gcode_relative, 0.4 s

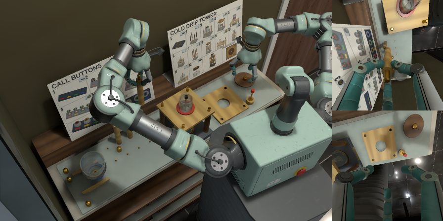R 419 -159 264, 0 0 -100, -52 -86 0, 70, tips 0 -43 147, 37 22 146, -37 21 146. L 477 294 360, 0 1 -100, -85 -52 -1, 18, tips 0 16 145, 15 -8 146, -15 -9 146. Base. Camera -392 571 1345, 56 -25 -79, -41 -91 0

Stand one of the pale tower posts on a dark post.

T1 G91 G1 X0.0 Y-0.3 Z-0.1 A0.0 B0.0 C0.0 S70.7
T2 G91 G1 X7.7 Y-107.4 Z2.7 A0.0 B0.0 C0.0 S17.8
